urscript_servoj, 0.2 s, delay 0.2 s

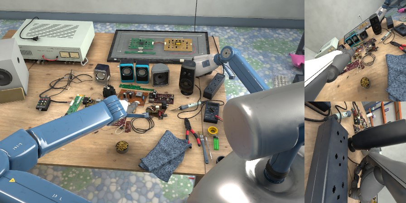R joints 27 42 1 69 70 -65 -95, 836 -642 452, 51 -25 -82, 45 90 0, 11, tips 24 44 153, 25 92 155, 9 62 103, -14 57 92, -30 56 82. L joints 104 33 -112 117 59 -50 64, 666 -9 613, 0 0 -100, -82 57 0, 42, tips 79 -148 105, 38 -203 137, 6 -218 145, -25 -206 139, -57 -175 121. Torso joints 9. Camera -48 410 1575, 55 -45 -70, -64 -77 -2
servoj([0.4738, 0.7304, 0.0195, 1.2016, 1.2230, -1.1301, -1.6580]) # right
rq_move(234) # right
set_thumb([0.024, 0.044, 0.153]) # right
set_index([0.025, 0.092, 0.155]) # right
set_middle([0.009, 0.062, 0.103]) # right
set_ring([-0.014, 0.057, 0.092]) # right
set_little([-0.030, 0.056, 0.082]) # right
servoj([1.8108, 0.5775, -1.9557, 2.0388, 1.0340, -0.8715, 1.1090]) # left
rq_move(177) # left
set_thumb([0.079, -0.148, 0.105]) # left
set_index([0.038, -0.203, 0.137]) # left
set_middle([0.006, -0.218, 0.145]) # left
set_ring([-0.025, -0.206, 0.139]) # left
set_little([-0.057, -0.175, 0.121]) # left
set_torso([0.009])

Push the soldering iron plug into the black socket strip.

servoj([0.4910, 0.7254, 0.0123, 1.1746, 1.2214, -1.1265, -1.6743]) # right
rq_move(244) # right
set_thumb([0.025, 0.048, 0.152]) # right
set_index([0.025, 0.089, 0.154]) # right
set_middle([0.009, 0.061, 0.096]) # right
set_ring([-0.014, 0.058, 0.085]) # right
set_little([-0.029, 0.057, 0.077]) # right
rq_move(176) # left
set_index([0.038, -0.204, 0.137]) # left
set_ring([-0.025, -0.206, 0.138]) # left
set_little([-0.057, -0.174, 0.120]) # left
